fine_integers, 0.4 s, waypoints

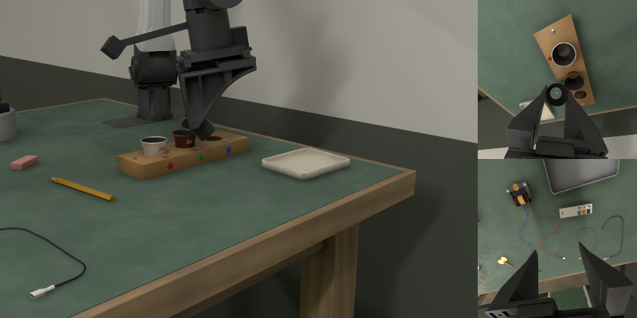R 400 -296 127, 3 1 -100, 2 100 1, 75. L 360 168 70, 10 11 -99, -85 52 -3, 36. Camera 998 -303 248, -72 63 -29, 66 75 0
40002,-29634,12679,318,31154,126,7500,35994,16751,6962,-14734,26154,740,3598

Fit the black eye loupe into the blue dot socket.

39996,-29625,12673,315,31157,126,7500,33290,21539,7034,-16128,27996,-1199,2598
